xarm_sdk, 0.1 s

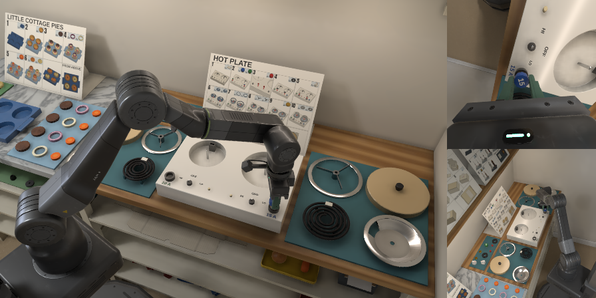R 532 -420 115, 0 0 -100, 76 65 0, 30. Base. Camera -101 -733 1019, 55 44 -71, 62 -79 -1
arm.set_servo_cartesian([531.6, -419.6, 115.0, -180.0, 0.0, 130.3])
arm.set_gripper_position(234)
base.move(0.0, 0.0, 0.0)

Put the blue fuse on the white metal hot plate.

arm.set_servo_cartesian([531.1, -419.9, 109.8, -180.0, 0.0, 130.3])
arm.set_gripper_position(159)
base.move(0.0, -0.1, 0.0)
